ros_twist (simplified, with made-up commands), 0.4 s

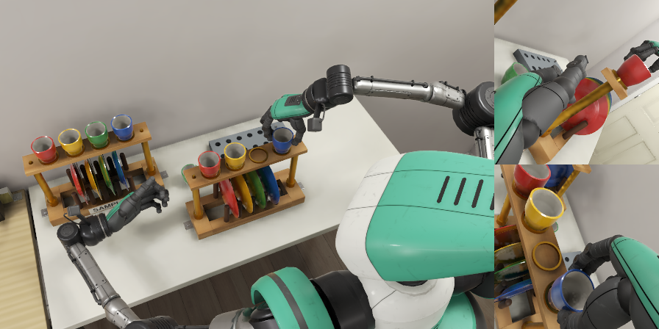R 480 6 1090, -1 -2 -100, 71 70 -2, 44, tips 15 17 124, 24 76 125, 6 76 125, -10 42 56, -22 42 51. L 463 319 982, -55 -83 0, -83 55 0, 0, tips 64 -95 80, 23 -80 105, 5 -84 111, -13 -78 106, -32 -69 91. Base. Camera -152 387 1946, 55 -25 -80, -40 -92 2

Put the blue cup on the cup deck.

right_twist: {linear: {x: 0.001, y: 0.000, z: -0.005}, angular: {x: 0.00, y: 0.00, z: 0.00}}
right_gripper: {position: 0.029}
right_thumb: {thumb_x: 0.000, thumb_y: 0.000, thumb_z: 0.000}
right_index: {index_x: 0.000, index_y: 0.000, index_z: 0.000}
right_middle: {middle_x: 0.000, middle_y: 0.000, middle_z: 0.000}
right_ring: {ring_x: 0.000, ring_y: 0.000, ring_z: 0.000}
right_little: {little_x: 0.000, little_y: 0.000, little_z: 0.000}
left_twist: {linear: {x: 0.000, y: 0.000, z: 0.000}, angular: {x: 0.00, y: 0.00, z: 0.00}}
left_gripper: {position: 0.000}
left_thumb: {thumb_x: 0.000, thumb_y: 0.000, thumb_z: 0.000}
left_index: {index_x: 0.000, index_y: 0.000, index_z: 0.000}
left_middle: {middle_x: 0.000, middle_y: 0.000, middle_z: 0.000}
left_ring: {ring_x: 0.000, ring_y: 0.000, ring_z: 0.000}
left_little: {little_x: 0.000, little_y: 0.000, little_z: 0.000}
cmd_vel: {linear: {x: 0.000, y: 0.000}, angular: {z: 0.000}}
